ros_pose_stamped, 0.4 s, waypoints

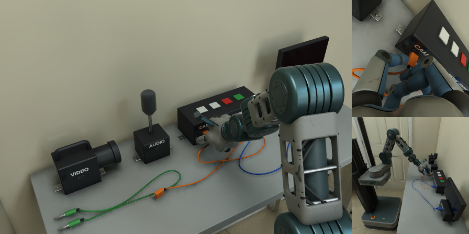R 636 61 54, 73 -7 -69, -6 -100 4, 14, tips 0 -18 157, -15 0 129, 0 16 156, 22 0 97. Base. Camera -98 526 785, 72 -34 -60, -44 -90 -2
pose: {position: {x: 0.6356, y: 0.0605, z: 0.0537}, orientation: {x: 0.918, y: -0.018, z: 0.396, w: 0.028}}
gripper: {position: 0.0145}
thumb: {thumb_x: 0.0000, thumb_y: -0.0179, thumb_z: 0.1566}
index: {index_x: -0.0152, index_y: 0.0000, index_z: 0.1294}
middle: {middle_x: 0.0000, middle_y: 0.0156, middle_z: 0.1561}
ring: {ring_x: 0.0225, ring_y: 0.0000, ring_z: 0.0966}
base: {forward: 0.0000, left: 0.0000, turn_left: 0.000}

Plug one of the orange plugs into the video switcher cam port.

pose: {position: {x: 0.6464, y: 0.0598, z: 0.0557}, orientation: {x: 0.916, y: -0.018, z: 0.400, w: 0.028}}
gripper: {position: 0.0000}
thumb: {thumb_x: 0.0000, thumb_y: 0.0074, thumb_z: 0.1411}
index: {index_x: -0.0187, index_y: 0.0000, index_z: 0.1265}
middle: {middle_x: 0.0000, middle_y: -0.0152, middle_z: 0.1366}
ring: {ring_x: 0.0234, ring_y: 0.0000, ring_z: 0.0983}
base: {forward: 0.0001, left: 0.0000, turn_left: -0.001}
